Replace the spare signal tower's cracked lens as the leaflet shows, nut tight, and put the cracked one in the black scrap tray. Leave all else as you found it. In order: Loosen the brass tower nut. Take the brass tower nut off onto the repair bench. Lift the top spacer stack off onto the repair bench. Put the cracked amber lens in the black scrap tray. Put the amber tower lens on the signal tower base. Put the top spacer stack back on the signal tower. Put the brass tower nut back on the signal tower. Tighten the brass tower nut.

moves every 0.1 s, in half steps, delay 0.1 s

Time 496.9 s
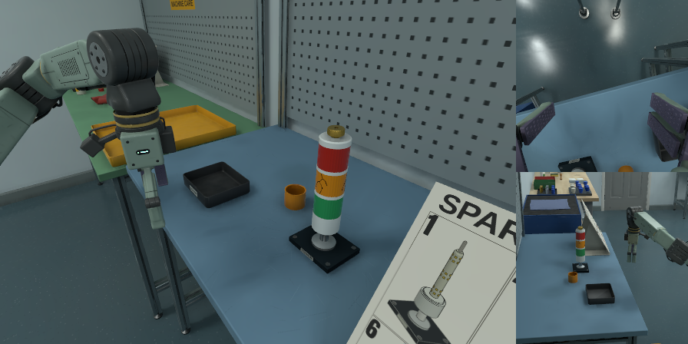C530 R455575357500600500468500595120e381534405

hold
R500496500
R500484500e500484500
R500476500e500474500
R500478500e500476500
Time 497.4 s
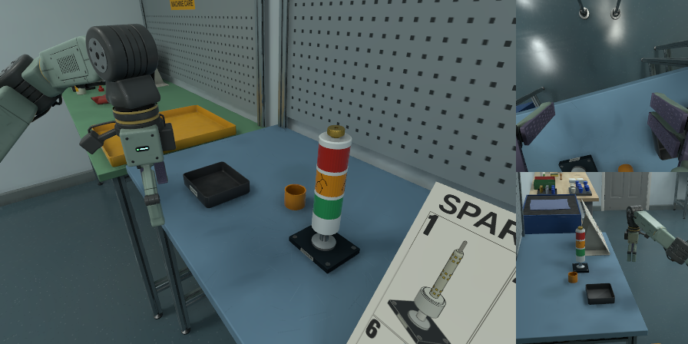C530 R455573357500600500468500595120e381533405

hold
hold
hold
hold
hold
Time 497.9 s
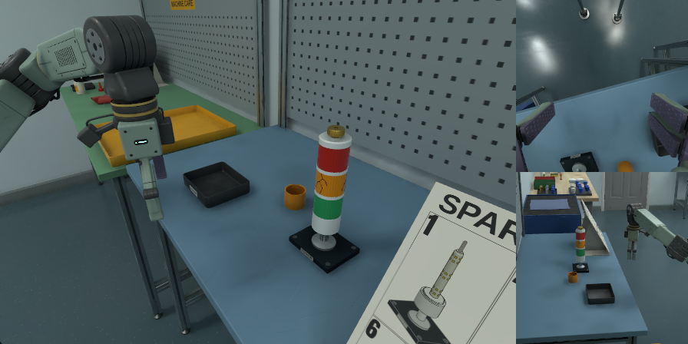C530 R455571357500600500468500595120e381530405

B507502500
B521506500
B535511500
B542513500
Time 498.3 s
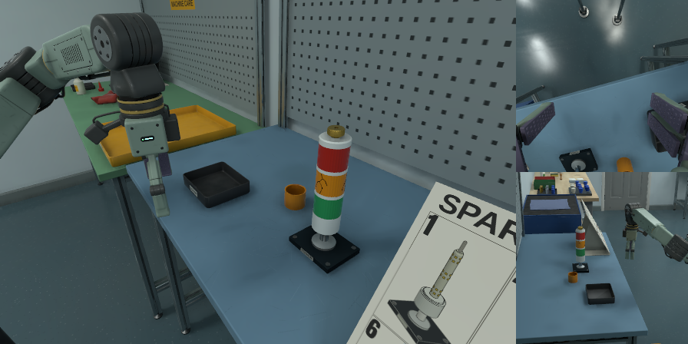C530 R461571361500600500468500595120e387530410

B540512500
B529508500
hold
hold
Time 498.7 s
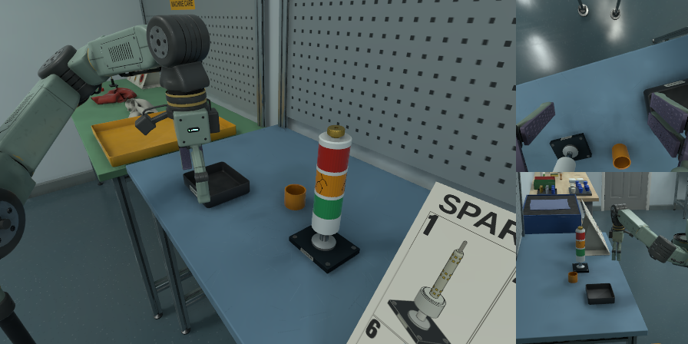C530 R472571369500600499468500595120e398530417

hold
hold
hold
hold
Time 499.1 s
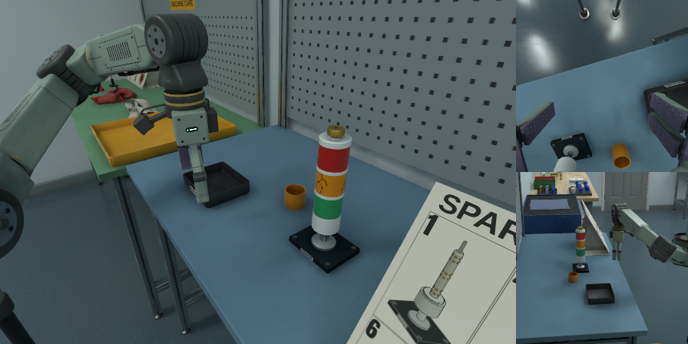C530 R471571368500600500468500595120e397530416

hold
hold
R517486497500504500494
R535470495500508500482
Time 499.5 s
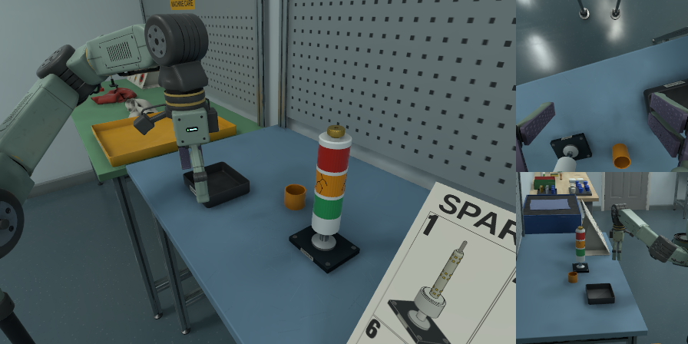C530 R471571368500600500468500595120e397530416

R557454491500512500500
R571444489500514500475
R582436487500516500500
R584432488501516498479
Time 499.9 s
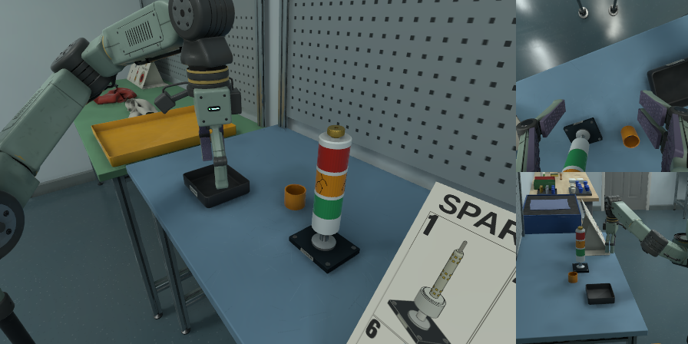C530 R483561366500600499476501597094e408526413

R583434490501516498500e576468453
R581432488501516498482
R580436487501516498500
R573444490501514498488
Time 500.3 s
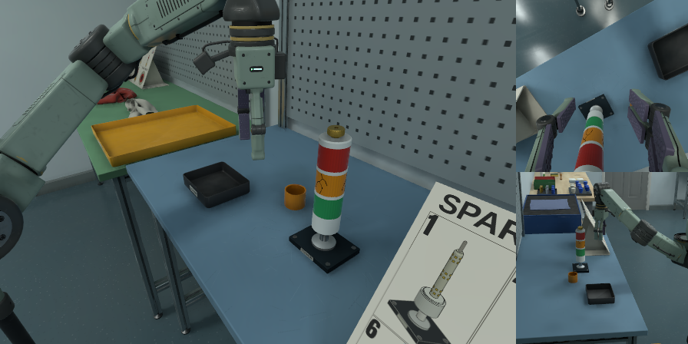C530 R500547364499600499488501599071e424520404

R559454492501512498500
R539470496501508498500
R519484497
hold
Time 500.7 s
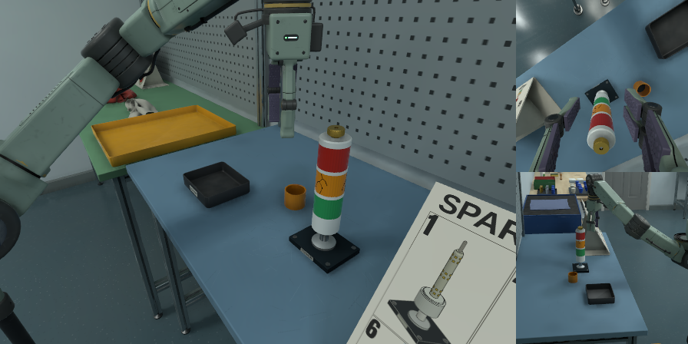C530 R511538362499600499495501600062e436517395

R502500501
hold
R504500501500500500495
R516504501
